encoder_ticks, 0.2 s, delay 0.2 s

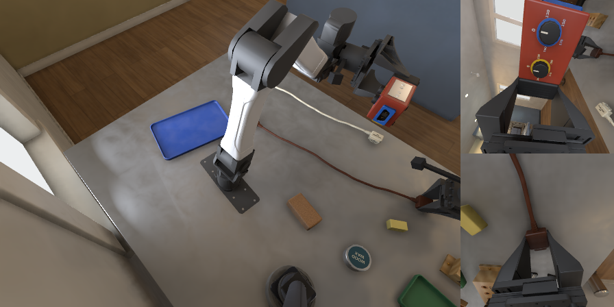R joints 26 38 78 63 89 91, 426 -64 13, 0 2 -100, 90 43 1, 35. L joints -7 12 124 -51 10 100, 426 167 244, 28 -96 2, -6 -4 -100, 61. Camera -119 55 631, 32 42 -85, 80 -60 0
2349,2486,2936,2766,3058,3083,35,1971,2183,3455,1466,2158,3182,61

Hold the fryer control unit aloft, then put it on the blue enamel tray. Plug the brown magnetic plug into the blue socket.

2349,2488,2933,2763,3058,3084,52,1971,2183,3455,1466,2158,3182,51
